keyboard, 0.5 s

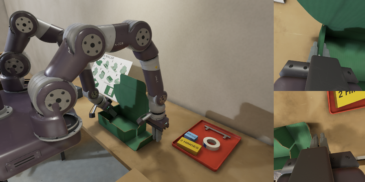R 106 541 671, 7 100 6, 68 0 -73, 10. L -130 571 919, 44 81 40, 68 -1 -73, 15. Base. Camera 1396, 1 41 91, 100 -2 0

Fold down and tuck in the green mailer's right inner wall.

R> a32 r43 w28 i12 l12 z25 L> x1
